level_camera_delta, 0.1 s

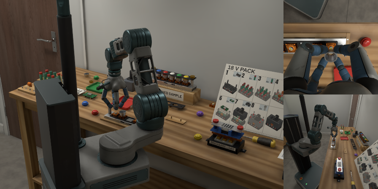R -132 790 1687, 0 100 0, -19 0 98, 28, tips 0 -23 157, 24 0 157, 0 24 157, -24 0 157. Base. Camera 875, 0 40 92, 100 0 0

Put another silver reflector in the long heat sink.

R499504500500500500486t500507497i487500494m500486494r514500494 B500500500
